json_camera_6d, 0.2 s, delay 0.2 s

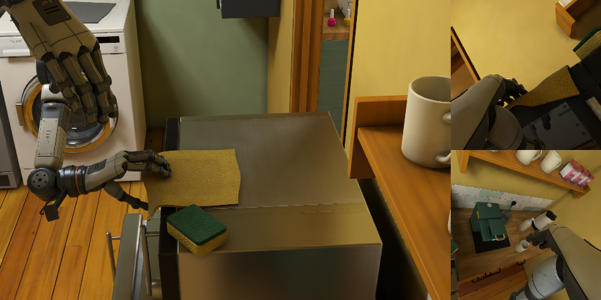R -193 -70 837, 2 85 52, 74 34 -58, 96, tips 15 -12 123, 21 106 124, 4 106 125, -13 107 122, -28 104 102. L -145 80 1273, 87 41 29, -50 75 43, 78, tips 15 -2 124, 21 -94 125, 4 -94 125, -12 -93 122, -27 -92 108. Camera 700, -2 -85 -52
{"right": {"position": [-0.193, -0.070, 0.837], "rotation": [0.672, -0.397, 0.625, 0.740, 0.339, -0.581], "gripper": 0.096, "thumb": [0.015, -0.012, 0.123], "index": [0.021, 0.106, 0.124], "middle": [0.004, 0.106, 0.125], "ring": [-0.013, 0.107, 0.122], "little": [-0.028, 0.104, 0.102]}, "left": {"position": [-0.145, 0.080, 1.273], "rotation": [0.038, 0.518, -0.855, -0.497, 0.752, 0.434], "gripper": 0.078, "thumb": [0.015, -0.002, 0.124], "index": [0.021, -0.094, 0.125], "middle": [0.004, -0.094, 0.125], "ring": [-0.012, -0.093, 0.122], "little": [-0.027, -0.092, 0.108]}}

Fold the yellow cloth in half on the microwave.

{"right": {"position": [-0.192, -0.070, 0.837], "rotation": [0.672, -0.396, 0.625, 0.740, 0.339, -0.581], "gripper": 0.096, "thumb": [0.015, -0.012, 0.123], "index": [0.021, 0.106, 0.124], "middle": [0.004, 0.106, 0.125], "ring": [-0.013, 0.107, 0.122], "little": [-0.028, 0.104, 0.102]}, "left": {"position": [-0.124, 0.080, 1.275], "rotation": [0.069, 0.514, -0.855, -0.499, 0.760, 0.416], "gripper": 0.074, "thumb": [0.015, -0.001, 0.124], "index": [0.021, -0.090, 0.125], "middle": [0.004, -0.090, 0.125], "ring": [-0.012, -0.093, 0.121], "little": [-0.028, -0.094, 0.107]}}
